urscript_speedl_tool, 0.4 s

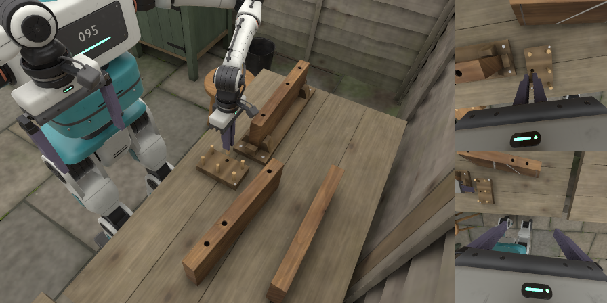R -269 473 395, 0 100 0, -60 0 -80, 128. L 4 763 636, 1 100 -1, -53 0 -85, 11. Base. Camera 1596, 0 78 62, 100 0 0

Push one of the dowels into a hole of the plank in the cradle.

speedl(in_tool([0.000, 0.000, 0.000, 0.00, 0.00, 0.00]), a=5) # right
rq_move(0) # right
speedl(in_tool([0.016, -0.127, -0.179, 0.00, 0.00, 0.00]), a=5) # left
rq_move(255) # left
set_base([0.000, 0.000, 0.000])
